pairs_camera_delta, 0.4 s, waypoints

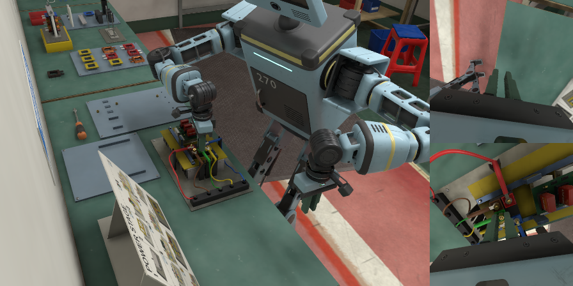R -48 9 1323, -4 79 61, -26 -59 76, 14. L 258 176 1045, -4 79 61, -91 22 -35, 15. Base. Camera 911, 3 -79 -61

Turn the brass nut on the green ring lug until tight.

R: position x=+0 y=-1 z=+0 rotation rx=+2.3 ry=-43.6 rz=-33.8 | L: position x=+0 y=+0 z=+0 | base forward=+0 left=+0 turn_left=+0.0
